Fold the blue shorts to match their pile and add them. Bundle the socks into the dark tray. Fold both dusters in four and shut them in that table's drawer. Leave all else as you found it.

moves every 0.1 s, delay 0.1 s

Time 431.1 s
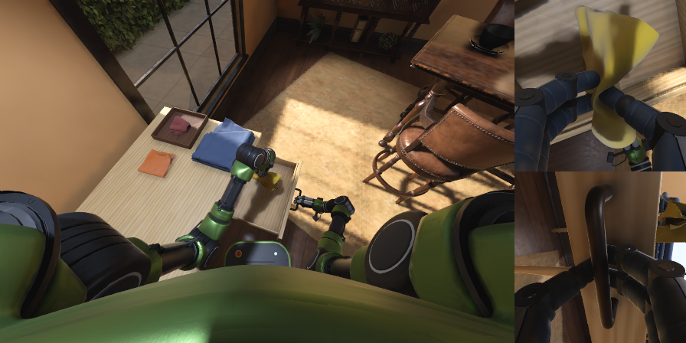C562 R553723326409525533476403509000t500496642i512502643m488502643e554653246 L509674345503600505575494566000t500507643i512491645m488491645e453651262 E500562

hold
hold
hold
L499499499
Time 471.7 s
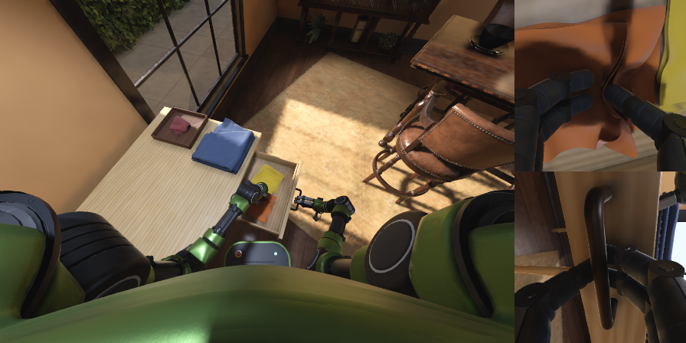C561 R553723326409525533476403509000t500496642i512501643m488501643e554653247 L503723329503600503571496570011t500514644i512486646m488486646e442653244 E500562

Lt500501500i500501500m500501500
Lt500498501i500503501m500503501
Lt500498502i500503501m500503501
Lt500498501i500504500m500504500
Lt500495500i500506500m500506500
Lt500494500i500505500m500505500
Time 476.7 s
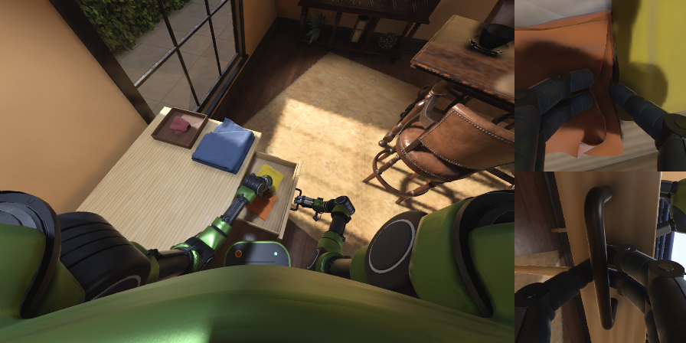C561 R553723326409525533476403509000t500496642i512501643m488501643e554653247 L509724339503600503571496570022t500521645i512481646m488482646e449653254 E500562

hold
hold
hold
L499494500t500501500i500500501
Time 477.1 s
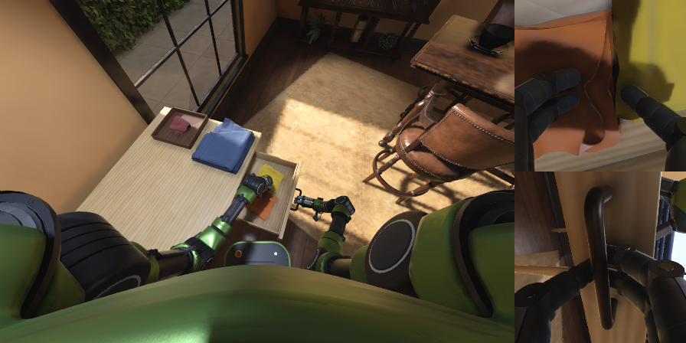C561 R553723326409525533476403509000t500496642i512501643m488501643e554653247 L509723339503600503571496570036t500527645i512474646m488474646e449653254 E500562

L499489500t500502500i500498500m500498500
L499481499
L500476498i500498500
L500472498
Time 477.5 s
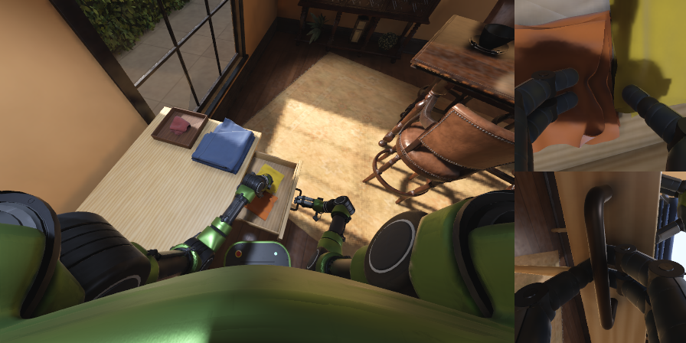C561 R553723326409525533476403509000t500496642i512501643m488501643e554653247 L509719339503600503571496570039t500529645i512473646m488473646e449653254 E500562

L500471498
L500470497
L500471496
L500475496
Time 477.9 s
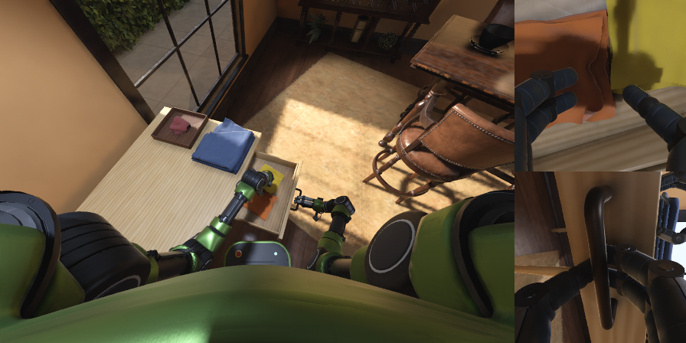C561 R553723326409525533476403509000t500496642i512501643m488501643e554653247 L509709339503600503571496570040t500529645i512472646m488472646e448653253 E500562

L500481497
L500488498
hold
hold
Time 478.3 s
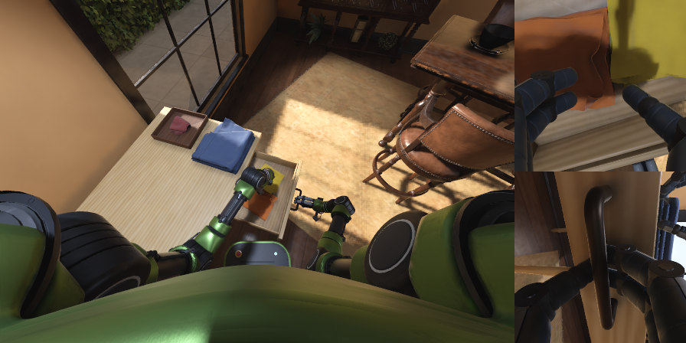C561 R553723326409525533476403509000t500496642i512501643m488501643e554653247 L509704338503600503571496570040t500529645i512472646m488472646e448653252 E500562

L500499499
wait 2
L499503495499501501500
L497507490498501502500
L495512484497501503500
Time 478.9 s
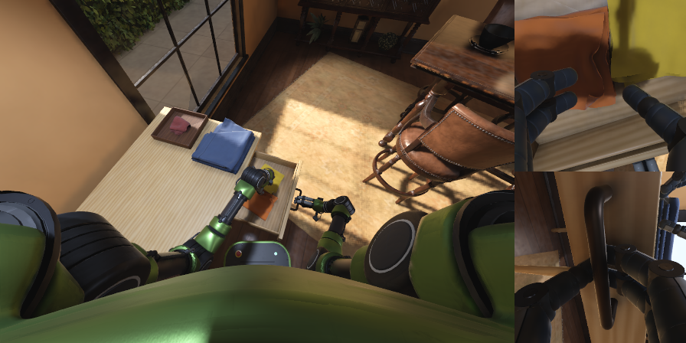C561 R553723326409525533476403509000t500496642i512501643m488501643e554653247 L509704338502600502572497570040t500529645i512472646m488472646e448653252 E500562

L493516479496502504500
L492518477495502505500
L492519475495502506500
L492519475495502506500
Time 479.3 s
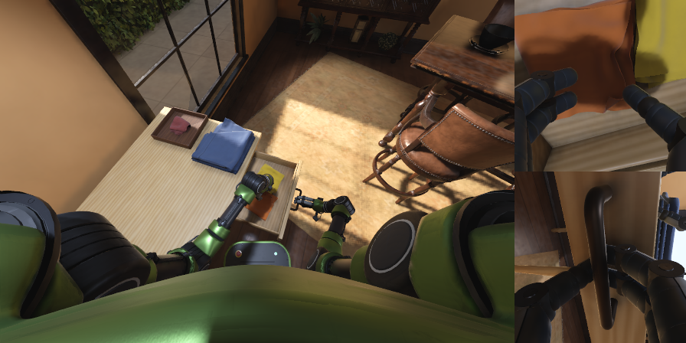C561 R553723326409525533476403509000t500496642i512501643m488501643e554653247 L507709331497600497573504568040t500529645i512472646m488472646e446653250 E500562

L493519475495502505500
L494516479496502504500
L495513484497501503500
L496507490498501502500
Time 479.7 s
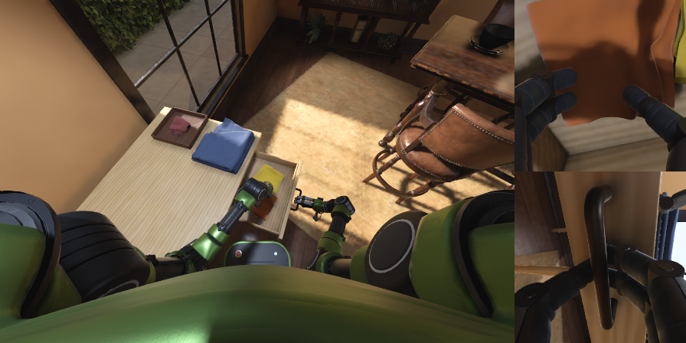C561 R553723326409525533476403509000t500496642i512501643m488501643e554653247 L505716323491599492574512566040t500529645i512472646m488472646e445653248 E500562

L498503495
hold
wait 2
L500502499
L500505499499501499500
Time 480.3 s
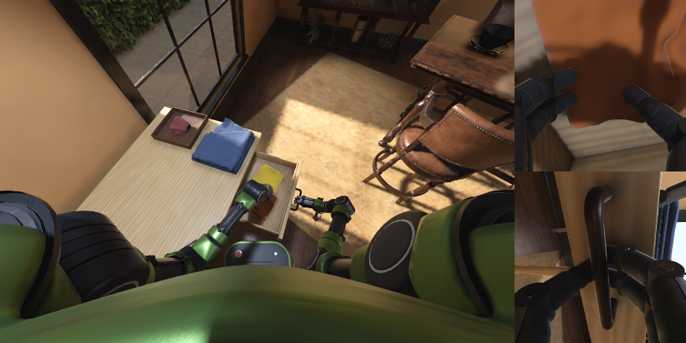C561 R553723326409525533476403509000t500496642i512501643m488501643e554653247 L504717321490599491574514565040t500529645i512472646m488472646e444653247 E500562

L500509500497502499500
L500511500496503498500
L501511500496503498500
L502509500496503498500
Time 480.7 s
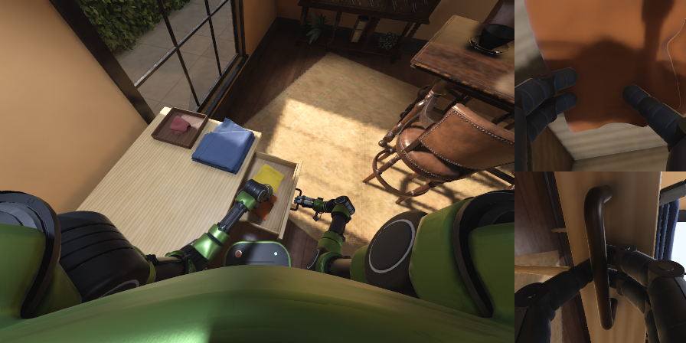C561 R553723326409525533476403509000t500496642i512501643m488501643e554653247 L505720322490599488576515564040t500529645i512472646m488472646e445653248 E500562

L504506501496503498500
L506503501497502498500
L508501500498502498500
L510501500498502498500
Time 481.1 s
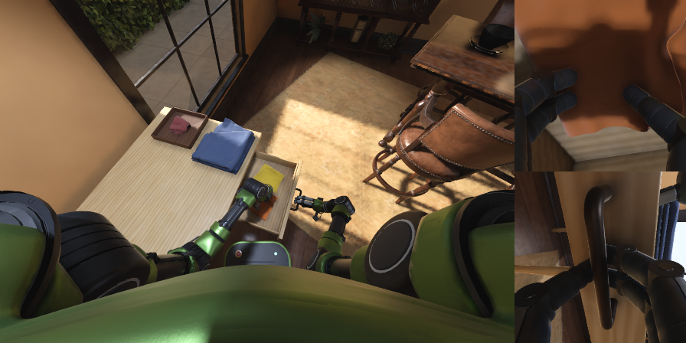C561 R553723326409525533476403509000t500496642i512501643m488501643e554653247 L506723322492598484578516560040t500529645i512472646m488472646e447653251 E500562

L512500500
L513500501499501498500
L513500501499501498500
L512500501499501497500
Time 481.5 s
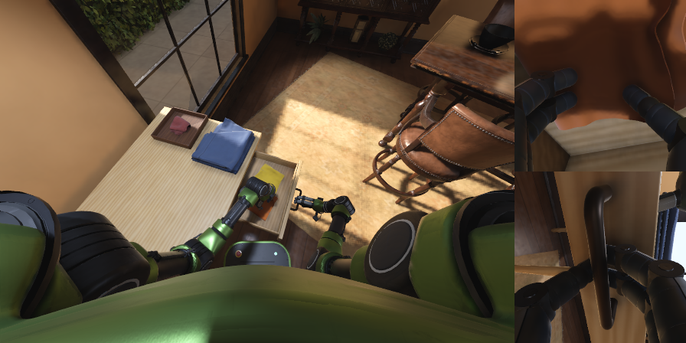C561 R553723326409525533476403509000t500496642i512501643m488501643e554653247 L510723322494598482580516558040t500529645i512472646m488472646e449653253 E500562

L512499501499501497500
L511499501499501498500
L511500501499501498500
L511500501499501498500
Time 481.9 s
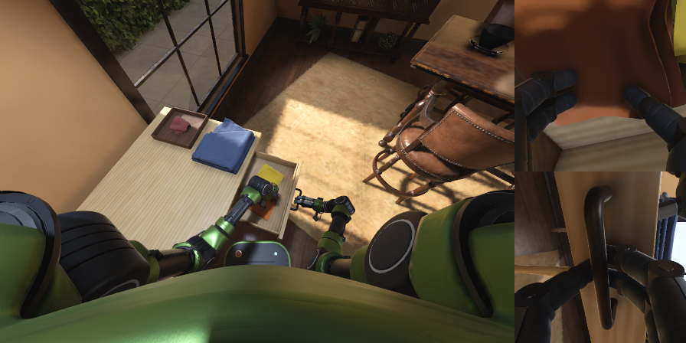C561 R553723326409525533476403509000t500496642i512501643m488501643e554653247 L514723323496598481581514557040t500529645i512472646m488472646e450652255 E500562

L511500501499501498500
L511500501499501498500
L511500501499501497500
L510500501499501497500
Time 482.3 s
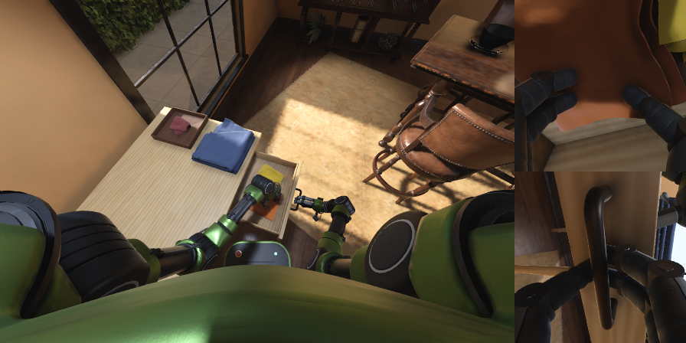C561 R553723326409525533476403509000t500496642i512501643m488501643e554653247 L518723323498598479582513556040t500529645i512472646m488472646e452652258 E500562

L509500501
L507500501500501498500
hold
hold
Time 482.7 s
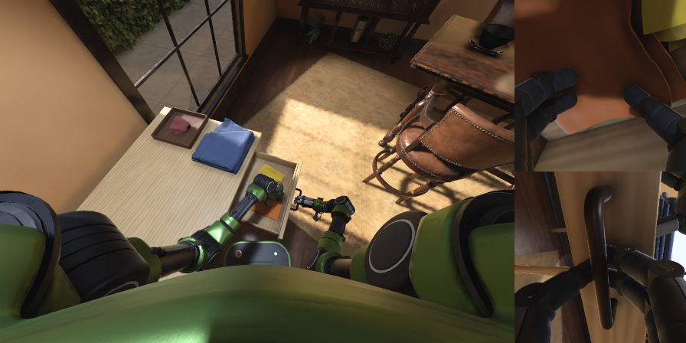C561 R553723326409525533476403509000t500496642i512501643m488501643e554653247 L522724324500598478583512555040t500529645i512472646m488472646e454652260 E500562

hold
hold
L500494500
L500487501501500499500
L499477501502499499500
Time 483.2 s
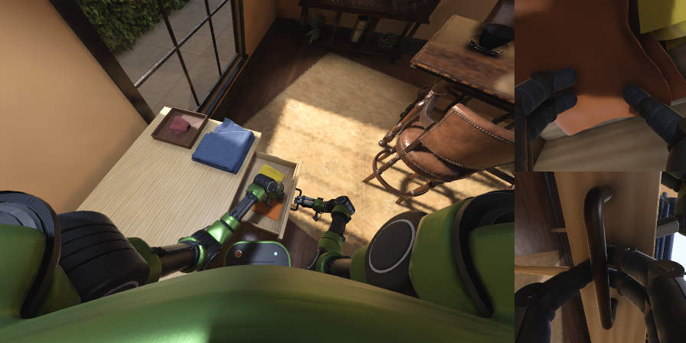C561 R553723326409525533476403509000t500496642i512501643m488501643e554653247 L522723324501598479583511555040t500529645i512472646m488472646e454652260 E500562

L498471501504499498500
L494467501506499498500
L490467502507499498500
L488472501506499499500
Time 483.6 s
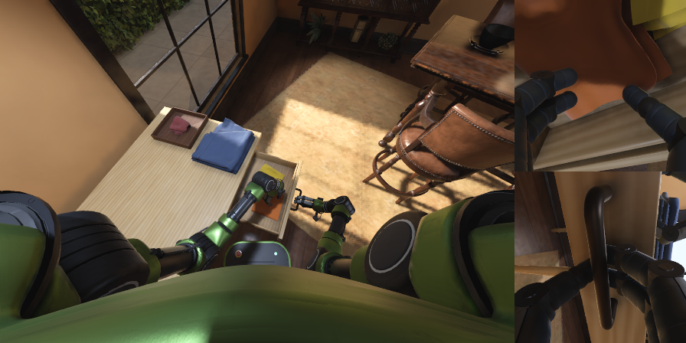C561 R553723326409525533476403509000t500496642i512501643m488501643e554653247 L522715325503598483583507556040t500529645i512472646m488472646e452652257 E500562

L489479502505499499500
L493488501
L497494500
hold
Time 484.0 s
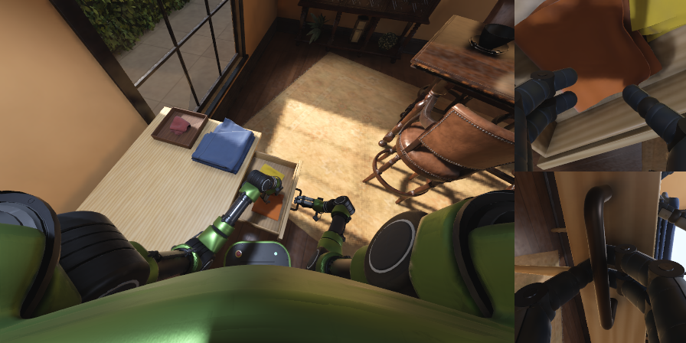C561 R553723326409525533476403509000t500496642i512501643m488501643e554653247 L518707326505599489582502557040t500529645i512472646m488472646e449653253 E500562

hold
L496496502501500501500t500503500i500498500m500498500
L492492505502499501500t500505500i500496500m500495500
L487486510503499501500t500506500i500494500m500494500
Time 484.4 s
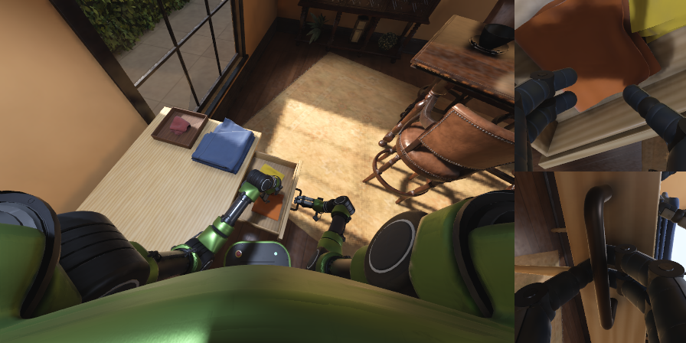C561 R553723326409525533476403509000t500496642i512501643m488501643e554653247 L517706327504599490582503557042t500530645i512471646m488471646e449653253 E500562

L483482514504498502500t500504500i500496500m500496500
L481480516504498502500t500507500i500492500m500493500
L481479517505498502500t500504500i500496500m500496500
L480479517504498502500t500509500i500490500m500490500
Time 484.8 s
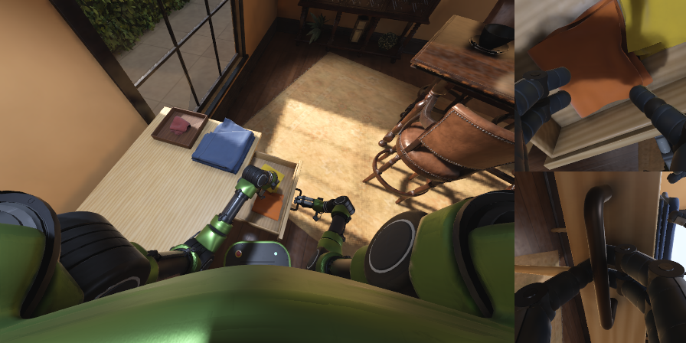C561 R553723326409525533476403509000t500496642i512501643m488501643e554653247 L512700332503600494581501559055t500536645i512465647m488465646e448653253 E500562

L481479516504499502500t500504500i500496500m500496500
L483482514504499502500t500508500i500492500m500492500
L487486511
L492491506502499501500
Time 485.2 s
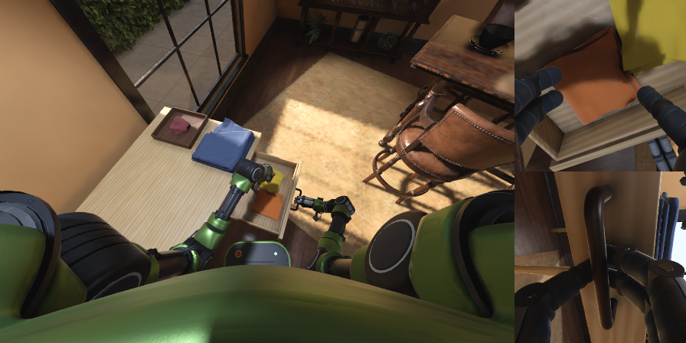C561 R553723326409525533476403509000t500496642i512501643m488501643e554653247 L506694337501600499580500560069t500544645i512458647m488458646e448653254 E500562

hold
hold
hold
L502503493499500500500t500499500i500501500m500501500
L505508486498499500500t500495500i500503500m500504500
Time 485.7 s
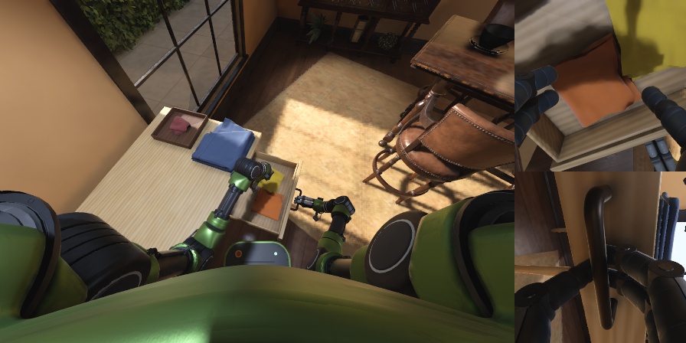C561 R553723326409525533476403509000t500496642i512501643m488501643e554653247 L505692339500600500579500561074t500546645i512455647m488455646e448653254 E500562

L508515478497498499500t500496500
L511520474495497498500t500491500i500509500m500509500
L513524473494496498500t500498500i500502500m500502500
L515526476494496498500t500494500i500505500m500504500
